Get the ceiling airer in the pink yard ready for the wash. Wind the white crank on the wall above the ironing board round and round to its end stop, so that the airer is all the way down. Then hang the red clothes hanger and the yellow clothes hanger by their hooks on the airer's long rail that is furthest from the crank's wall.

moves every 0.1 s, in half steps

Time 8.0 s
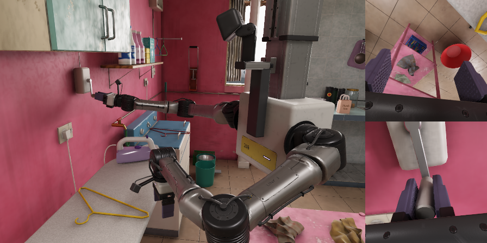C514 R383557603403479513513500599022e508576608 L487630446500600500465500594094e528592376

R512454590
R512424587
R509404574
R506398545
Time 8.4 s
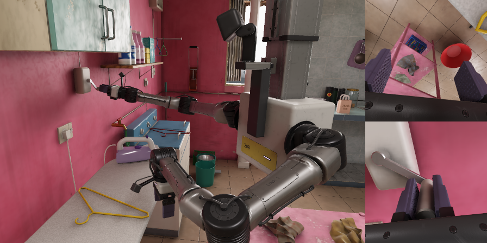C514 R385546619403480513513499599022e510570609 L487630446500600500466500594094e527592376

R504398521
R501398496e489452492
R498394466
R493398434
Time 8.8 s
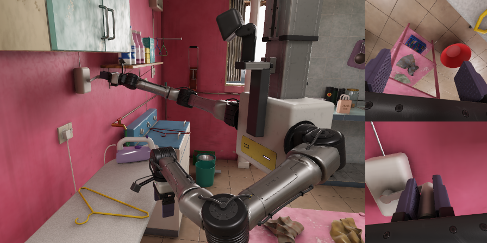C514 R385529622403480513513499599022e508560608 L487630447500600500466500594094e527592376

R488416400
R485446375
R482490355
R482534353496500499500
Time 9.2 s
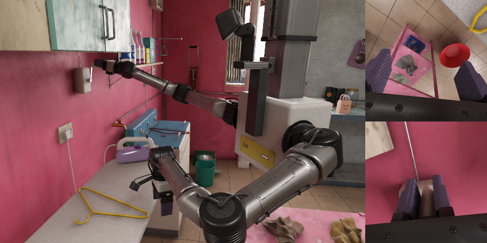C514 R383511603403478513513499599022e503556604 L486630448500600500466500594094e527592376

R483574374e473530479
R488592407497500498504e487534490
R489602439e492536497
R493616462
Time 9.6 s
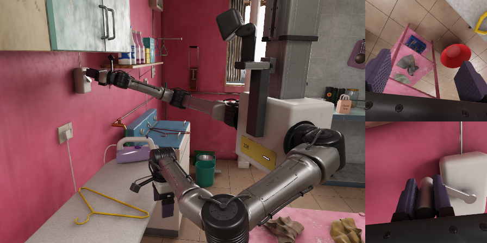C514 R380526582403479513513499599022e499562601 L487630447500600500465500594094e528592376

R496626495498500499504
R503622530
R507606563
R511584591498500499500
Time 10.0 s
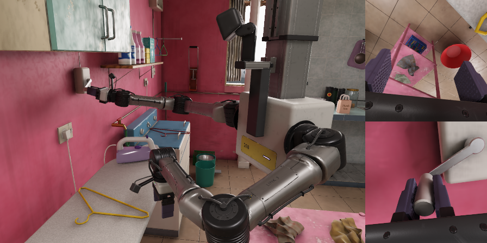C514 R380549583403478512513499599022e502571603 L487630446500600500465500594094e528592376

R514554617
R515516632
R516474641
R516438628
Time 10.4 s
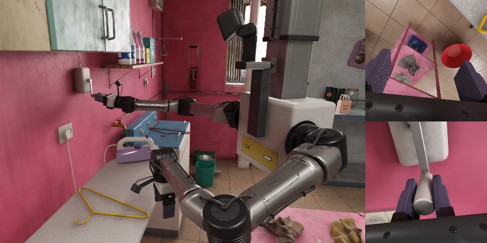C514 R383558605403479512513498599021e509572609 L488630446500600500466500594094e528592376

R512410603
R509400570
R505398539
R502396517
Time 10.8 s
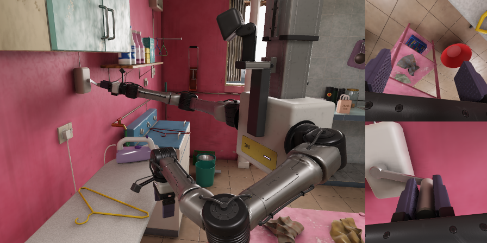C514 R385543620403480513513499599022e510565610 L487630446500600500466500594094e527592376

R498394486
R494394458
R490402427
R486424396
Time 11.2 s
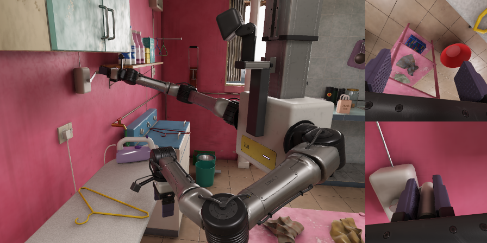C514 R385523619403480513513499599022e508554608 L487630447500600500466500594094e527592376

R484456372
R481498357
R481540363
R483574384
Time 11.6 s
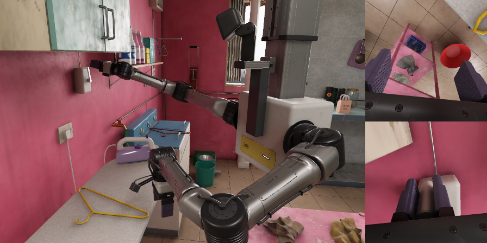C514 R382513597403479513513499599022e502553603 L486630447500600500466500594094e528592376

R486594416
R489608439e491536496
R493620470e504534505
R499628502
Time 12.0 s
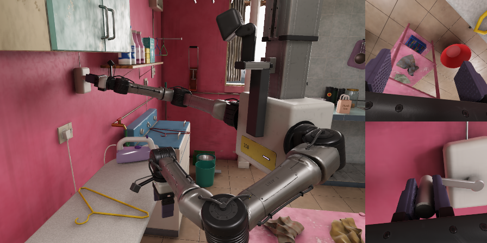C514 R380533580403478513513499599022e500560602 L487630446500600500466500594094e528592376

R504620538
R507608570
R512582600
R515550625
